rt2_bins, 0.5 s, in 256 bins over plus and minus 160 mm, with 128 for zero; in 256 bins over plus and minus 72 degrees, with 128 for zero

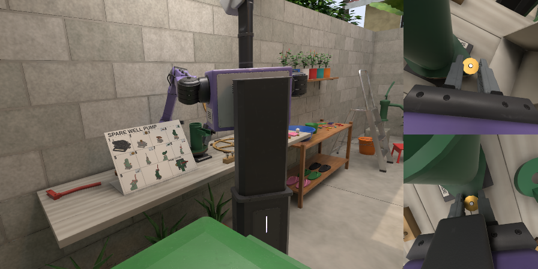R 494 116 883, -16 41 -90, 93 37 0, 27. L 419 241 883, -47 -55 -69, -76 65 1, 28. Base. Camera -929 363 1282, 96 -16 -23, -17 -98 -5

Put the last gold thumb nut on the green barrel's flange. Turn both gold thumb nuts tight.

0 129 128 128 128 128 116 209 129 128 127 128 128 116 209 128 128 128
